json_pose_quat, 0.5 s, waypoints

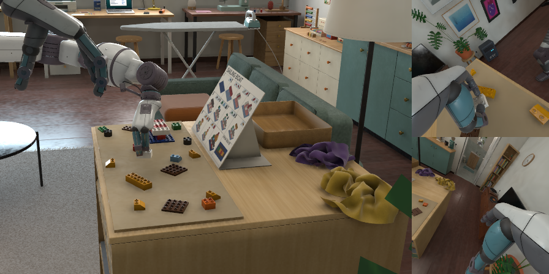R 632 -365 485, -1 0 -100, 100 1 -1, 119, tips 21 -14 152, 30 130 154, 6 130 155. L 688 285 88, -1 1 -100, 0 100 1, 13, tips 24 -34 134, 26 -80 136, 8 -55 85. Base. Camera 909 -1314 736, -1 94 -35, 100 2 2
{"right": {"position": [0.632, -0.365, 0.485], "rotation": [0.002, -0.705, -0.709, 0.005], "gripper": 0.119, "thumb": [0.021, -0.014, 0.152], "index": [0.030, 0.130, 0.154], "middle": [0.006, 0.130, 0.155]}, "left": {"position": [0.688, 0.285, 0.088], "rotation": [0.003, 0.001, -1.000, -0.005], "gripper": 0.013, "thumb": [0.024, -0.034, 0.134], "index": [0.026, -0.080, 0.136], "middle": [0.008, -0.055, 0.085]}, "base": [0.000, 0.000, 0.000]}

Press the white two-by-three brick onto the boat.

{"right": {"position": [0.632, -0.366, 0.486]}, "left": {"position": [0.685, 0.432, 0.089], "rotation": [0.000, 0.293, -0.956, -0.005], "gripper": 0.000, "thumb": [0.025, -0.045, 0.129], "index": [0.028, -0.067, 0.131], "middle": [0.008, -0.054, 0.082]}}
